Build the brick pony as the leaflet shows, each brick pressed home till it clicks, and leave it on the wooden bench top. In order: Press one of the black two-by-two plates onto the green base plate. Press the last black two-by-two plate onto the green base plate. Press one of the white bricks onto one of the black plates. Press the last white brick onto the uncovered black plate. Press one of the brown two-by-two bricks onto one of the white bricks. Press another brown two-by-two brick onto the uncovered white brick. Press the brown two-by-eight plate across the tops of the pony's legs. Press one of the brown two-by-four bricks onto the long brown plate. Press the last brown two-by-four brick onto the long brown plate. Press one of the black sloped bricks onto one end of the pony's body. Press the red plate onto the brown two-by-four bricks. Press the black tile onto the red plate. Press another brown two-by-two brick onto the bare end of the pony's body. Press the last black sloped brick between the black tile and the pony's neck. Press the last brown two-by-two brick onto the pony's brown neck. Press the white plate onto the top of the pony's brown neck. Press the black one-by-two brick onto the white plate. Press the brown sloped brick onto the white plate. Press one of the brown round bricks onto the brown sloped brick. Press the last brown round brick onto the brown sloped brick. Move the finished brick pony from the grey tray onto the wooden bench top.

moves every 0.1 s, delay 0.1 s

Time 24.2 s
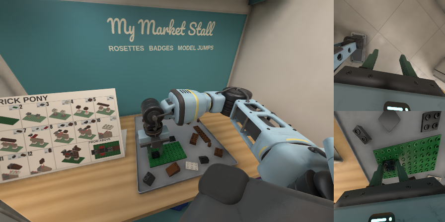C532 R484601327499600500595501530035e560547344 L475759145522595479430500428060e459630155 E455531

hold
R502491503
R505482508
R514480522500502500500
R524485535500504499496
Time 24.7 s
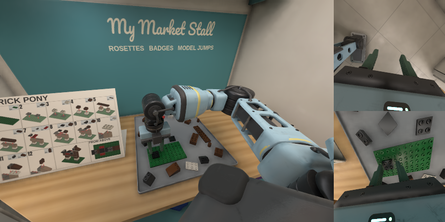C532 R486597330499600500595501530035e561545344 L475759145522595479430500428060e459630155 E455531

R530491542500504499500
R530497542500504500500
R525501536500503500500
R519503528501502499500
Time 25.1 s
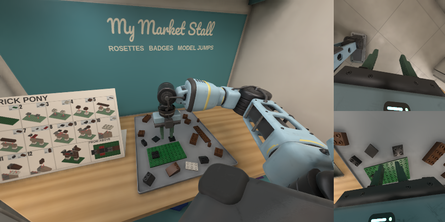C532 R497593347499600499597501524031e573545342 L475759145522595479430500428060e459630155 E455531

R511506517
R505508508500501500500
R502505503
hold
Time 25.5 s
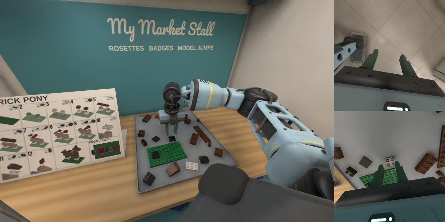C532 R502596354500600500597500523031e577546341 L475759145522595479430500428060e459630155 E455531

hold
hold
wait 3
R501510498e501499500
R502518497
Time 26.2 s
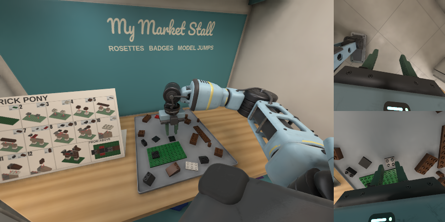C532 R502596354500600500597500523031e578547341 L475759145522595479430500428060e459630155 E455531

R503517498
R502511500
R500506500500499500500
hold
